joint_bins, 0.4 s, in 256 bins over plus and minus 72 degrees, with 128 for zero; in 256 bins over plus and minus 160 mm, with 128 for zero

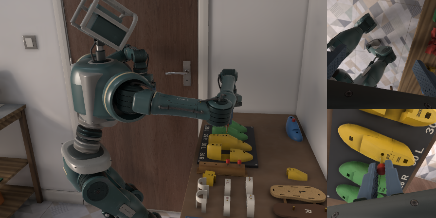R joints 79 42 -74 92 -98 99 -33, 504 -212 137, 0 0 -100, -99 16 0, 13. L joints 96 41 -78 142 105 -96 147, 250 120 202, 0 -1 -100, 70 -71 1, 110. Torso joints 348. Base. Camera -352 -1244 716, 43 83 -36, 88 -48 -4

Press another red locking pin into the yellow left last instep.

126 127 126 126 127 127 128 0 128 128 128 128 128 128 128 255 128 128 128 128
